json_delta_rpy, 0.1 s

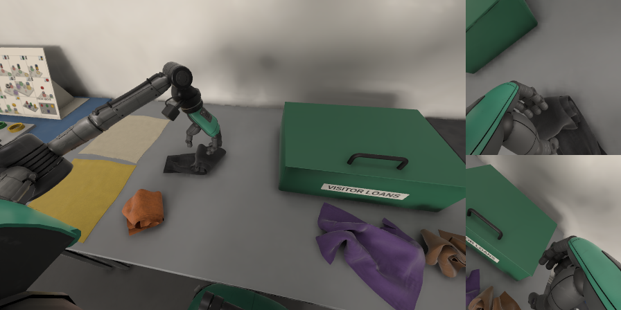R 427 -374 283, 0 0 -100, 98 21 0, 47, tips 15 16 124, 21 78 125, 4 78 125, -13 78 122, -27 80 109. L 475 270 87, -10 40 -91, -23 88 41, 47, tips 15 -16 124, 21 -78 126, 4 -78 126, -13 -79 122, -28 -80 109. Base. Head 19 40. Camera 141 27 479, 63 25 -74, 32 -95 -5

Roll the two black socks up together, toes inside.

{"left": {"position": {"x": 0.7, "y": -1.8, "z": 0.7}}}
